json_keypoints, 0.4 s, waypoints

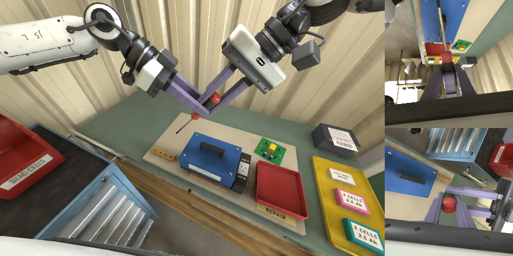R 439 14 297, 1 60 -80, 0 80 60, 29. L 440 20 289, 0 -76 -64, 100 0 0, 33. Base. Head 8 45. Camera 151 11 497, 70 10 -71, 14 -99 0
{"right": {"points": [437.5, -57.7, 393.1, 438.4, -5.7, 282.3, 438.7, 33.3, 311.2]}, "left": {"points": [439.5, 112.1, 366.4, 465.8, 20.3, 289.1, 413.3, 20.4, 289.0]}, "base": [0.0, 0.0, 0.000], "head": [0.138, 0.787]}

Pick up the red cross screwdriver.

{"right": {"points": [437.3, -58.0, 393.0, 438.5, 5.7, 290.8, 438.6, 21.7, 302.8]}, "left": {"points": [439.4, 112.1, 366.7, 474.0, 20.3, 289.4, 405.0, 20.4, 289.3]}, "base": [0.1, 0.0, 0.000]}
